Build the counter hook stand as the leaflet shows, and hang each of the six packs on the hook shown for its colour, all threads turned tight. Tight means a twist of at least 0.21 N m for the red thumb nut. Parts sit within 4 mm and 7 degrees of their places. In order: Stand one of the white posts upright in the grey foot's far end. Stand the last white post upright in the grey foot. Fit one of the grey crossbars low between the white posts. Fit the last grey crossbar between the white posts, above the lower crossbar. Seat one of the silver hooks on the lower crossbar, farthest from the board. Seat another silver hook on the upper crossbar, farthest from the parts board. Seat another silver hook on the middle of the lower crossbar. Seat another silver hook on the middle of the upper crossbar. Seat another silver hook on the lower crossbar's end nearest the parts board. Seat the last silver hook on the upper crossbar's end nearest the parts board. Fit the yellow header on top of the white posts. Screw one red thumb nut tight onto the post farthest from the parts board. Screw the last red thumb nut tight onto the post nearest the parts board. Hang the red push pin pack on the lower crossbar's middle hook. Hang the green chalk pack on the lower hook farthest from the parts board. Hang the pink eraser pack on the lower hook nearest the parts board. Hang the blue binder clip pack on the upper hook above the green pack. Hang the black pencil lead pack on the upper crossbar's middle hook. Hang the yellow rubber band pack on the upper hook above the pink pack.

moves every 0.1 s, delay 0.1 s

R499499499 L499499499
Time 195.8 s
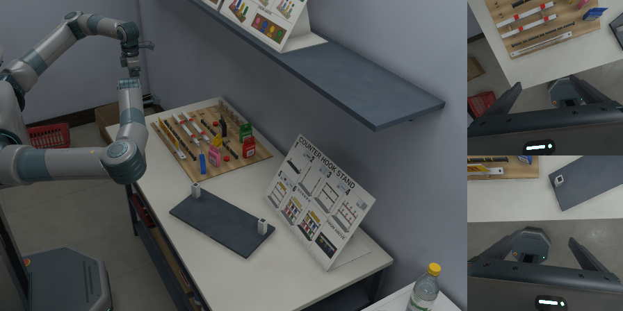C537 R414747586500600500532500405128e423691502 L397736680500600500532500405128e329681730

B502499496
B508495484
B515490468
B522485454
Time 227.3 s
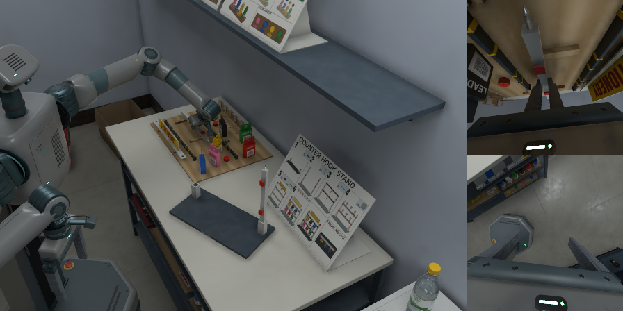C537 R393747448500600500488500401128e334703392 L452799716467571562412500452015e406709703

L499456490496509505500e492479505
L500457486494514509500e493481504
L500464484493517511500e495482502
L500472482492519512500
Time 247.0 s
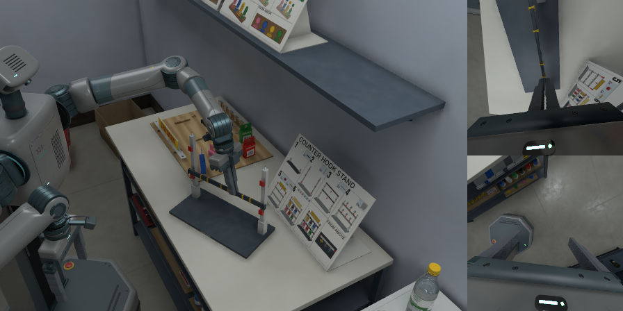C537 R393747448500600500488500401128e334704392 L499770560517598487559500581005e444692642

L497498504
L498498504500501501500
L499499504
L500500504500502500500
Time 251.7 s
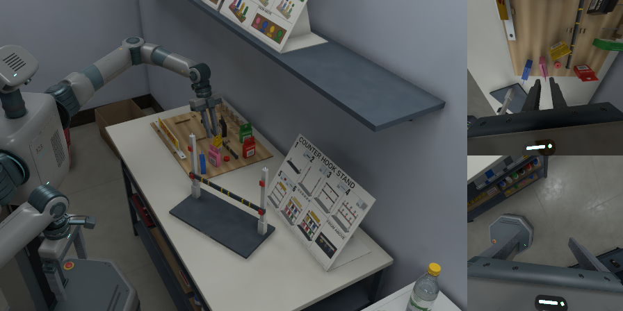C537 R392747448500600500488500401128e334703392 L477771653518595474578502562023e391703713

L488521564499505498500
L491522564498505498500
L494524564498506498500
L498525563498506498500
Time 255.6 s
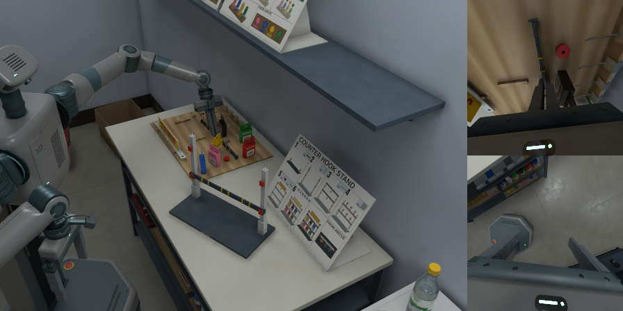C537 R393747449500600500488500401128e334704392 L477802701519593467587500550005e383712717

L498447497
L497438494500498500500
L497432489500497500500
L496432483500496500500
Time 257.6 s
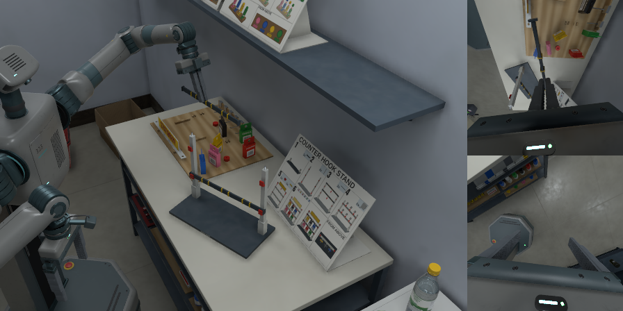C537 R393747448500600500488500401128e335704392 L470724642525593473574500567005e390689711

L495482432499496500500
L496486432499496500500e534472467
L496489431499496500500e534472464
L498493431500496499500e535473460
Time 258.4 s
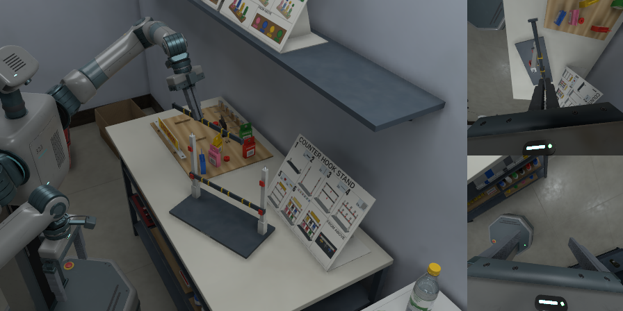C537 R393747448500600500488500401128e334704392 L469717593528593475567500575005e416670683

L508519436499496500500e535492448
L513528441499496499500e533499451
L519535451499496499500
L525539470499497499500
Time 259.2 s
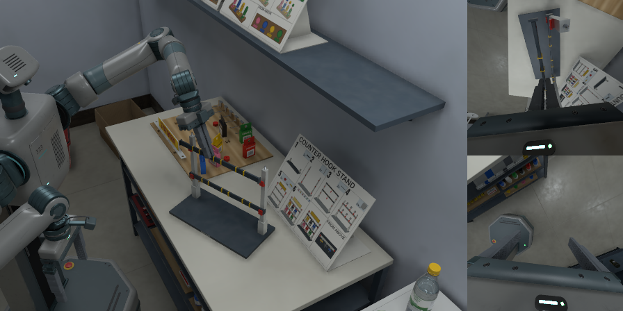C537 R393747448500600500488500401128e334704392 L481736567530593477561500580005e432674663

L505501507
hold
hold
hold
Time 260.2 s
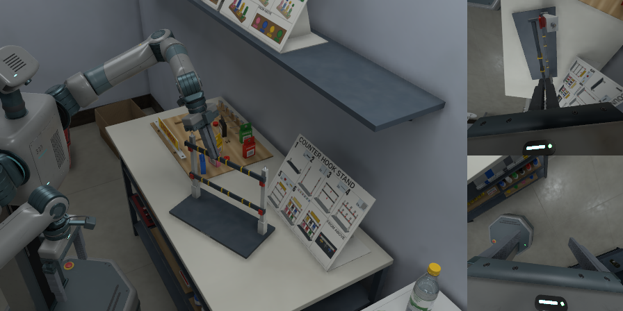C537 R393747448500600500488500401128e334704392 L483737569530593477560500580005e432675664

hold
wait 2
L501498502
L502497503500499500500
L503497504
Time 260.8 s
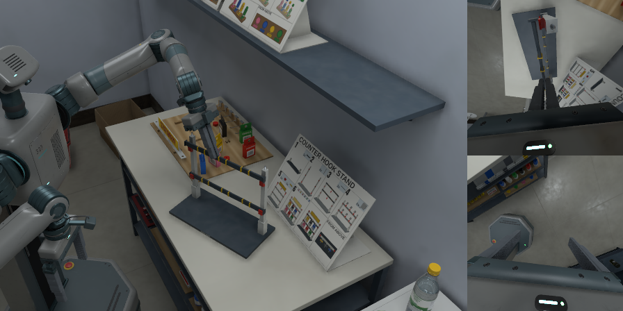C537 R393747448500600500488500401128e334704392 L483737570530593477560500580005e431675664

L503497505500498501500
hold
L499498505
L497498504
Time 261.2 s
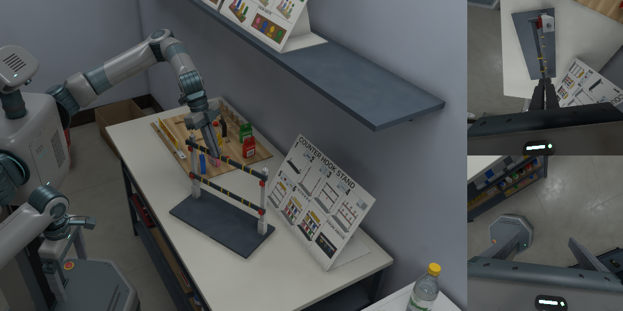C537 R393747448500600500488500401128e334704392 L485736571529593478559501581005e431675664

L497498505500501499500
L498499505
L500499505499502500500
L501500505499502500500
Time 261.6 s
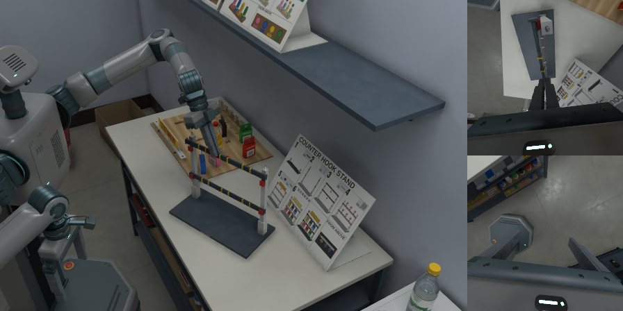C537 R393747448500600500488500401128e334704392 L484736572530593478559500580005e431675665

L502500505500502500500
L501502503
L501503502
L500505500
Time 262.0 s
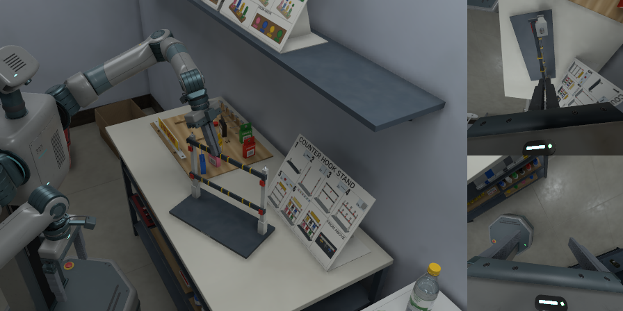C537 R393747448500600500488500401128e334704392 L485737573529593477561501579005e431676667

L500506500
L500508500
L499509500
L499510500
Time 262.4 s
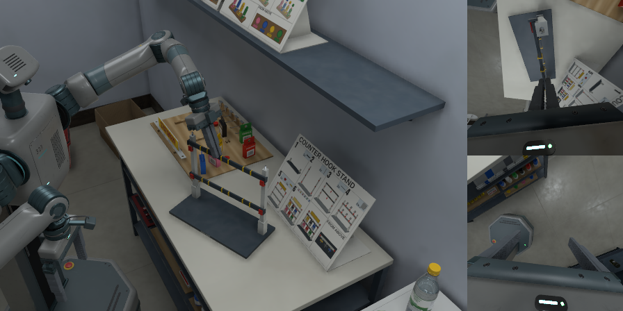C537 R393747448500600500488500401128e334704392 L485740573529593477561500579005e431678666

L498509500
L499506501
hold
hold
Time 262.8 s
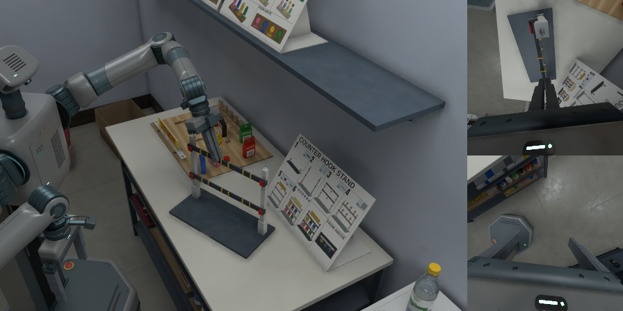C537 R393747448500600500488500401128e334704392 L485742572529593477561500579005e432679667

hold
L499500501
Le501497496
hold
hold
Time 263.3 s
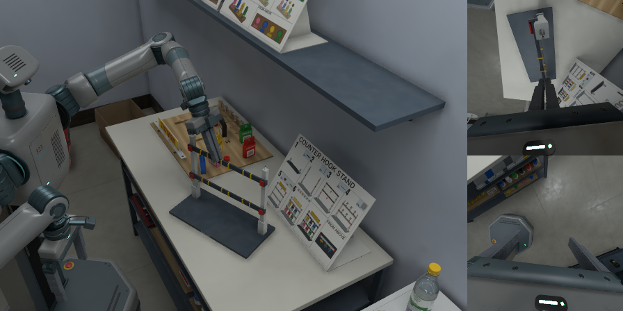C537 R393747448500600500488500401128e334704392 L485743572530592476561500579005e432679667

hold
L498499501
L498498501500500501521
hold
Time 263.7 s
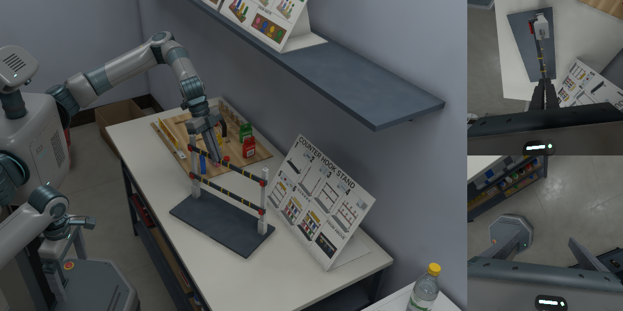C537 R393747448500600500488500401128e334704392 L485743572530593476561500579008e431678667

hold
hold
L499498501
L499490501
L500481503501500500500
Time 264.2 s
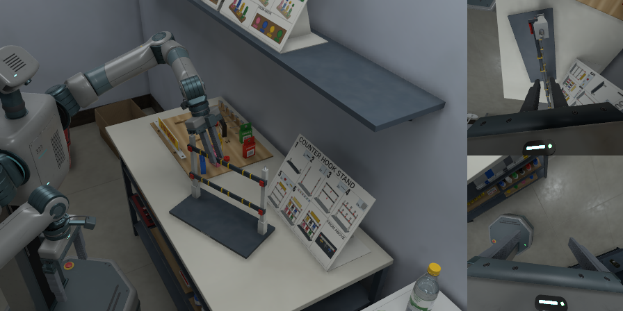C537 R393747448500600500488500401128e334704392 L485742572529593476561501579026e431678667

L500468511502503499500
L501462522504506498500
L502466538506511497500
L504478551509515495500e482496526
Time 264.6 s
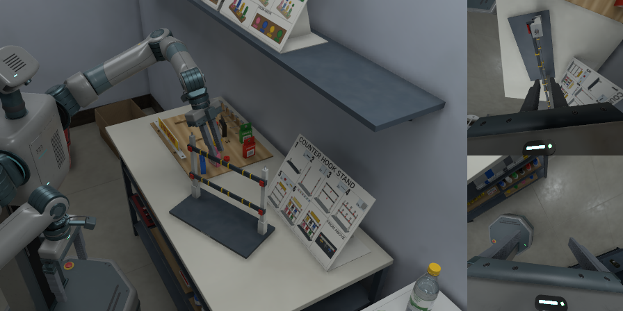C537 R393747448500600500488500401128e334704392 L485734575529593478563499577026e430675668

L505492559511518495500e480502532
L506502562512520495500
L506508562512520495500
L506511562513520495497
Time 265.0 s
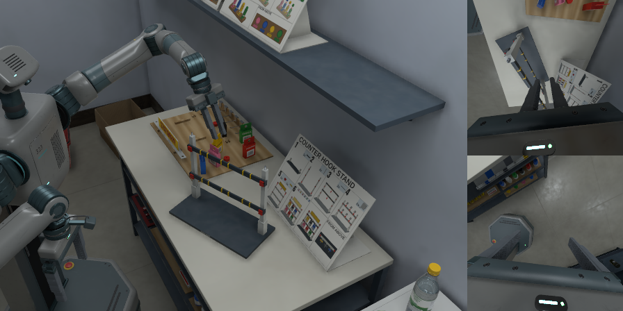C537 R393747448500600500488500401128e334704392 L487729592530594482577487563026e423675677

L506514561513520495497
L507515560513520495500e481514527
L507517560513520496500e481514526
L508519560513520496500e481514524
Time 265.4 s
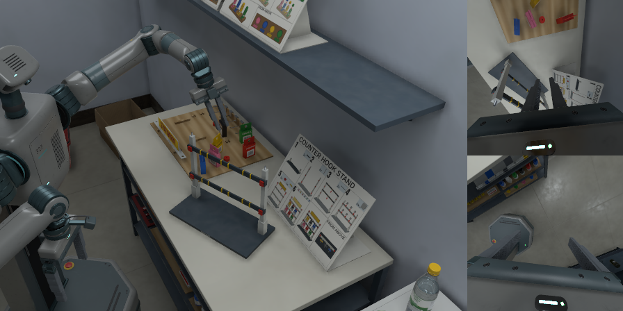C537 R393747448500600500488500401128e334704392 L490734612532594488588475541023e417680688

L507520559513520497500
L508521559513520497500
L507522558513520498500
L508522558514520498500
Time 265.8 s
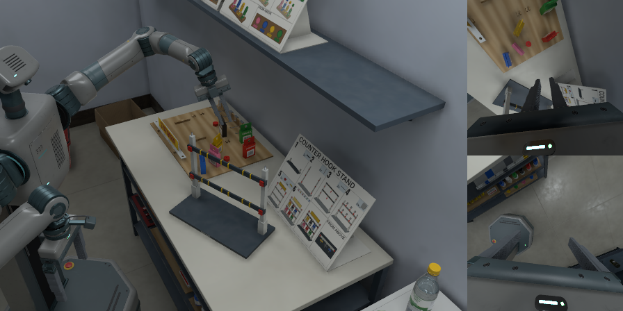C537 R393747448500600500488500401128e334704392 L492740632534594494593467516023e410685696

L507523557514520498500
L508524557514520498500e483512516
L507525556514520498500
L507525556514520498500
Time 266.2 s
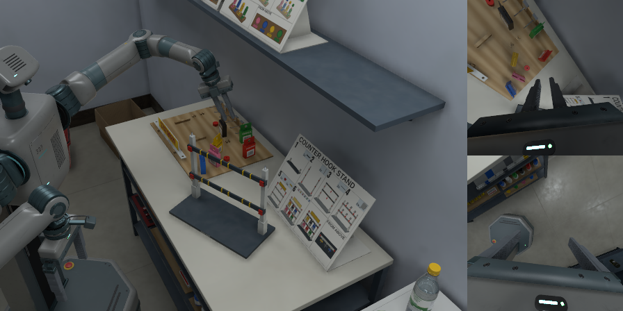C537 R393747448500600500488500401128e334704392 L496749653535593501592465485023e402691704

L507526556514520499500
L508527555514520500500
L507528555514520500500
L507528554514520500497
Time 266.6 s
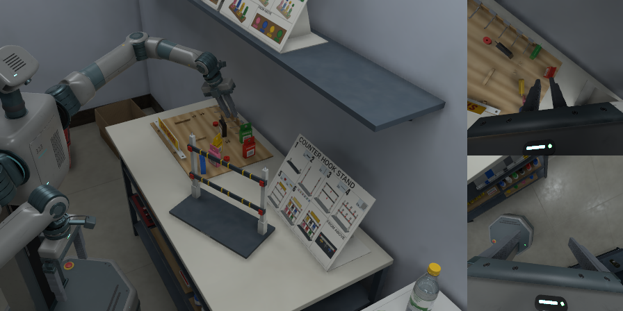C537 R393747448500600500488500401128e334704392 L498758672537593507586469459023e398696708

L506529554514520500500
L507529553514519500500e494510505
L506531553515519501500e495510504
L506532551515519501500e496509503
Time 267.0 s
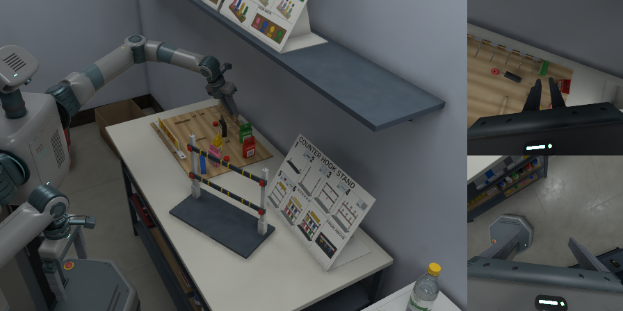C537 R393747448500600500488500401128e334704392 L501769689539591513574478436020e395700710

L505535550515520502500
L505536548514519502500
L504538543513517502500
L503538535511514501500
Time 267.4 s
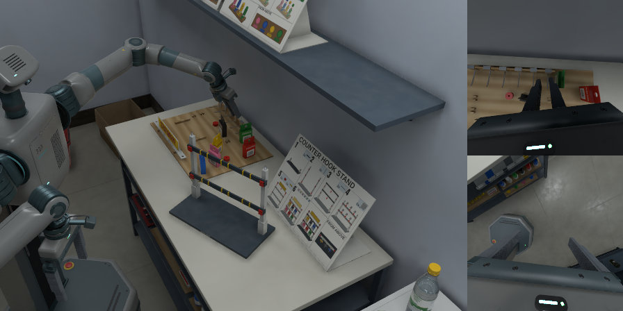C537 R393747448500600500488500401128e334704392 L503779704540590518560490420020e394703711

L502533524508509501500
L500525514505505500500
L500514506
L499506502
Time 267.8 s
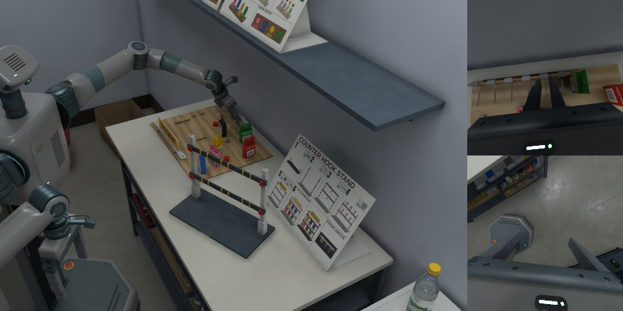C537 R393747449500600500488500401128e334704392 L504791714541589522549499413020e395707710

hold
L499499500500500500500
hold
hold
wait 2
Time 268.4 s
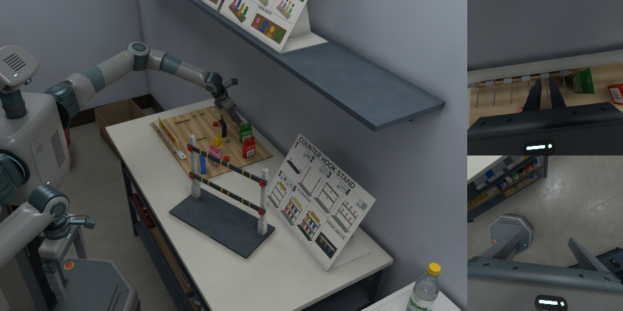C537 R393747448500600500488500401128e334704392 L504792714541588522549500413020e395708710

hold
L500499498
hold
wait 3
L498507499
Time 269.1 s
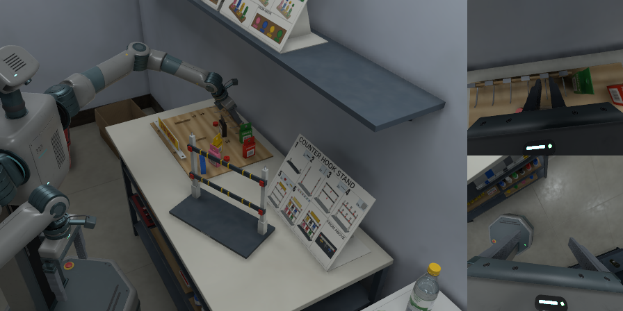C537 R393747448500600500488500401128e334704392 L504792714541588522549500413020e396708710

L497516498
L497523498
L498524498
L498518499
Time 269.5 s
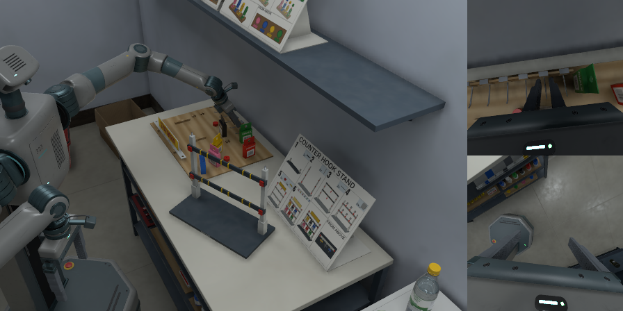C537 R393747448500600500488500401128e334704392 L504798713541588522549500413020e396709710

hold
hold
L499499500500500499480
hold
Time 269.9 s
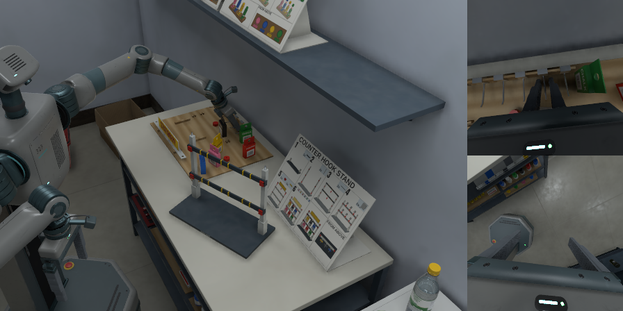C537 R393747448500600500488500401128e334704392 L504802713541588522549499413006e397711709

hold
hold
L499497500
Re502501500 L499489500e501494499
L499478499
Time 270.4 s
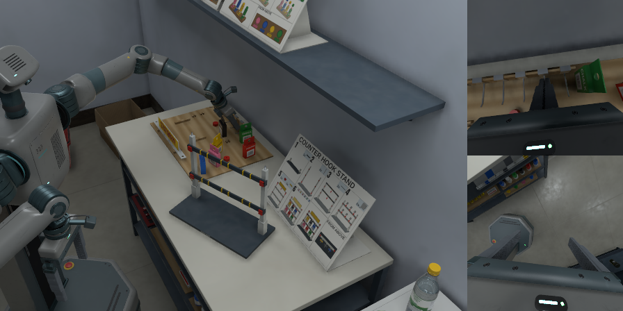C537 R393747448500600500488500401128e334704392 L504801713542588522549499413002e397711709

L499461498
L498447494
L497438486500499501500
L494435478499498501500
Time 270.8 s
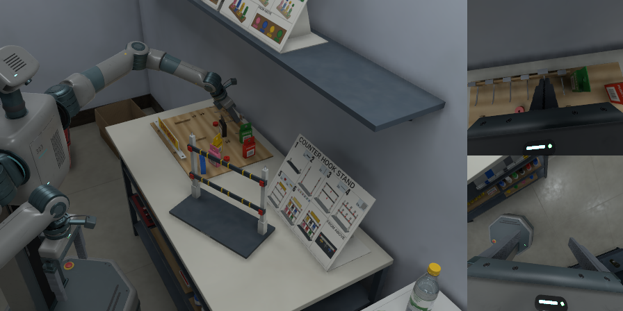C537 R393747449500600500488500401128e335704392 L503786712542588522549499413002e394706711

L492437468499497501500
L490440461499496501500e502478497
L489443454499496501500
L488447450499496501500
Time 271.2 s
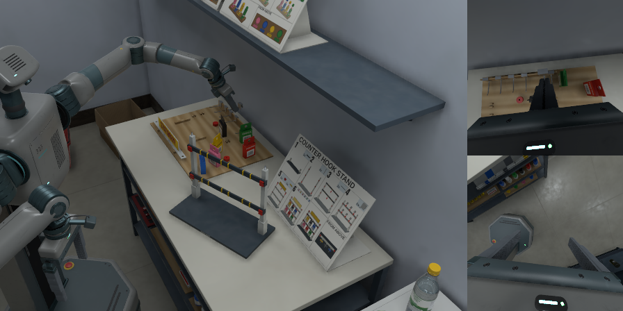C537 R393747448500600500488500401128e335704392 L501768702541588523552498414002e392701712

L486451447499496501500
L485455444
L485458441499497501500
L484461440499496501500e521477482
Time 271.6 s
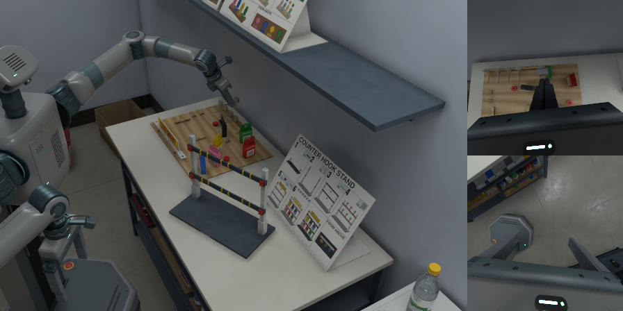C537 R393747448500600500488500401128e335704392 L496751682539589524555498417002e396693708

L484464438499496501500e523474479
L483466437500496501500e524474477
L483469435500496501500e526472473
L482472434500496501500
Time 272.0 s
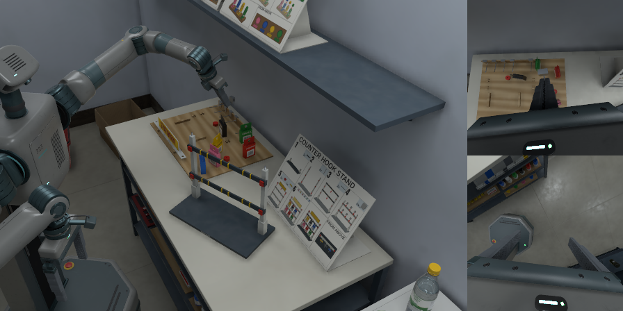C537 R393747448500600500488500401128e335704392 L492739662538589525559498419002e403685702

L483474433499496501500
L483477433499496501500
L483480433
L483483432500497500500e530475457
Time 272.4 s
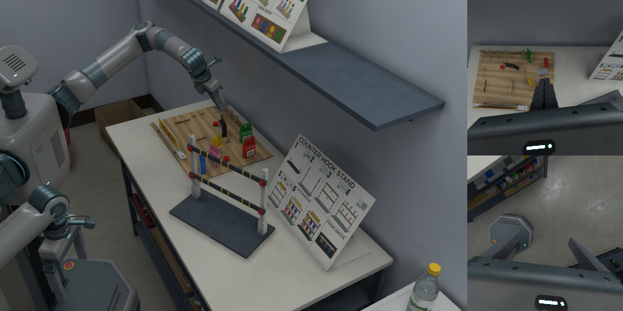C537 R393747448500600500488500401128e335704392 L487732642536590526562498422002e410678694

L483486431500496500500e530475453
L484488431500496500500e530476449
L485492430499496501500e529479445
L486495430499496501500
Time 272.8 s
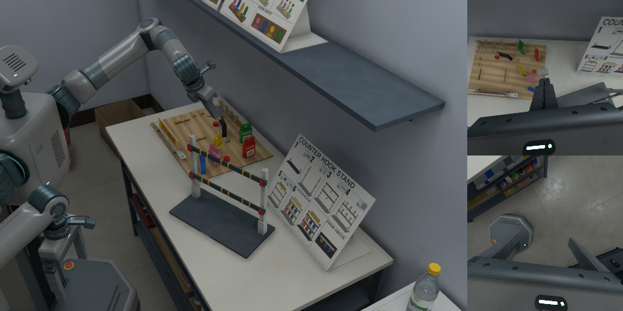C537 R393747448500600500488500401128e335704392 L482728619535589528566498425002e420670679

L487499430500496500500
L489502429500497500500
L491506429500497500500
L494509430500497500500e523496432
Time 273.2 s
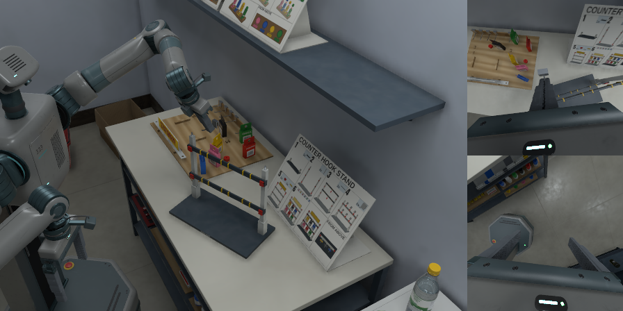C537 R393747448500600500488500401128e335704392 L478728595533590530569499428002e429664659

L497513431500496500500e521500430
L500518432500496499500e518504430
L505522434500496499500
L509527436500497499500
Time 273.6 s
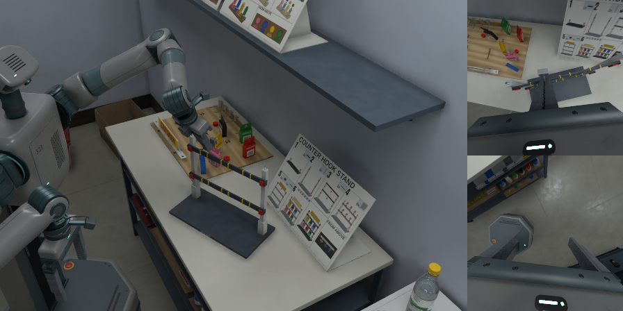C537 R393747448500600500488500401128e335704392 L478732572531589532572499431002e437664636

L516531440500497499500
L521536445500497499500
L528540452500497499500
L534545460500497499500
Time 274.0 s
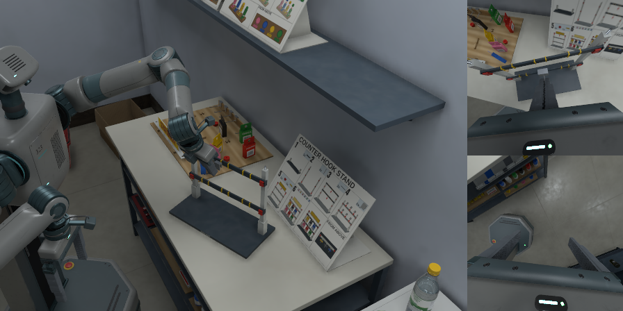C537 R393747448500600500488500401128e335704392 L483743552530589534575500434002e441670613

L539548471500497499500
L542550482500497498500
L541549496500497498500
L538545507
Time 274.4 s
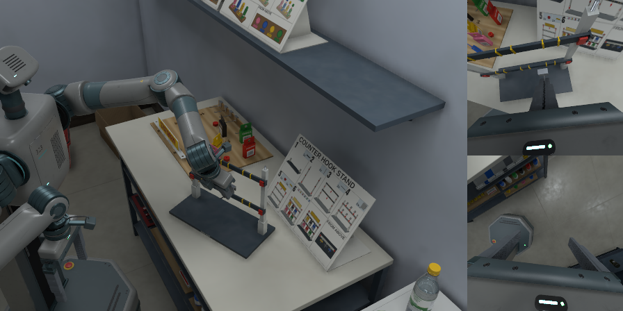C537 R393747448500600500488500401128e335704392 L498761542528589536579501438002e444687594

L529536513
L521526515
L512515512500500499500
hold
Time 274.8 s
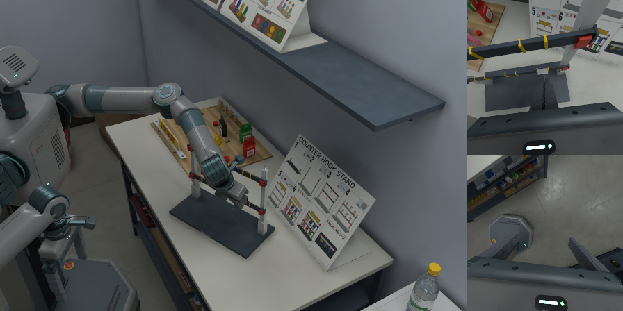C537 R393747448500600500488500401128e335704392 L506771545528589537579500439002e445694593

hold
hold
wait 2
L499499502
L498499503
